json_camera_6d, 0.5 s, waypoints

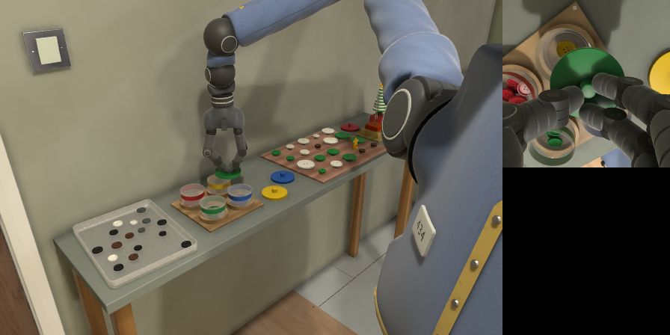R -69 -9 1164, 4 89 45, 100 -7 5, 1, tips 0 -14 176, 15 15 179, -15 4 175. Base. Camera 612, -3 -90 -44
{"arm": {"position": [-0.069, -0.009, 1.164], "rotation": [-0.075, -0.447, 0.892, 0.996, -0.069, 0.050], "gripper": 0.001, "thumb": [0.000, -0.014, 0.176], "index": [0.015, 0.015, 0.179], "middle": [-0.015, 0.004, 0.175]}, "base": [0.000, 0.000, 0.000]}

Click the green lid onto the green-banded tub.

{"arm": {"position": [-0.100, 0.041, 1.078], "rotation": [-0.077, -0.439, 0.895, 0.996, -0.068, 0.052], "gripper": 0.000, "thumb": [0.000, -0.005, 0.173], "index": [0.015, 0.001, 0.174], "middle": [-0.015, 0.003, 0.175]}, "base": [0.000, 0.000, 0.001]}
